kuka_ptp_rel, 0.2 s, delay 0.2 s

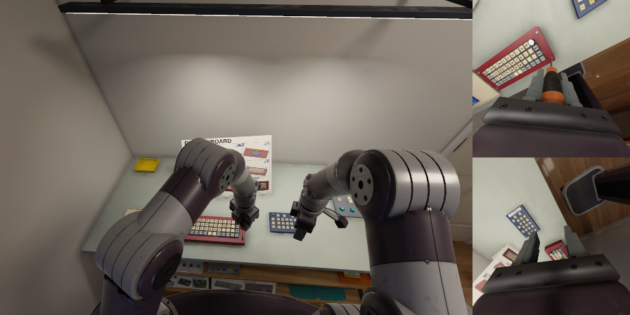R joints -1 -2 50 103 0 30 -70, 357 -183 1111, -1 0 -100, -94 33 1, 50. L joints -28 32 34 89 0 26 168, 406 1 1032, 0 0 -100, -65 -76 0, 31. Torso joints 892. Base. Head 4 45. Camera 22 4 1769, 70 4 -71, 6 -100 0

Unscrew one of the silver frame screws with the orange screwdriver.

R: PTP_REL {A1 0.00, A2 -0.10, A3 0.02, A4 0.11, A5 0.00, A6 -0.05, A7 0.00}
L: PTP_REL {A1 -0.01, A2 -0.85, A3 -0.29, A4 0.48, A5 0.14, A6 0.79, A7 -1.20}
L: GRIP(0.0)
